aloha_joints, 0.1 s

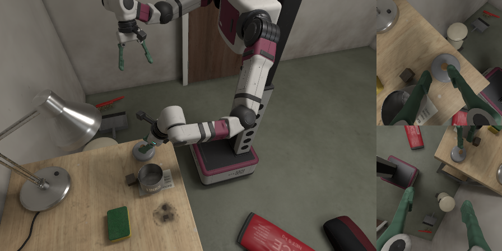R joints 80 -4 50 -149 114 -65, 509 86 1136, -1 29 -96, 98 20 5, 100. L joints 24 47 75 -118 75 -32, 536 343 964, 48 -25 -84, -47 -88 0, 35. Torso joints 817. Camera 523 856 1690, -18 -60 -78, -96 27 1
[0.417, 0.824, 1.309, -2.057, 1.301, -0.564, 0.35, 1.388, -0.069, 0.868, -2.603, 1.996, -1.133, 1.00, 0.817]

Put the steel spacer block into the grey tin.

[0.391, 0.809, 1.332, -2.038, 1.284, -0.591, 0.44, 1.388, -0.069, 0.869, -2.603, 1.995, -1.133, 1.00, 0.818]
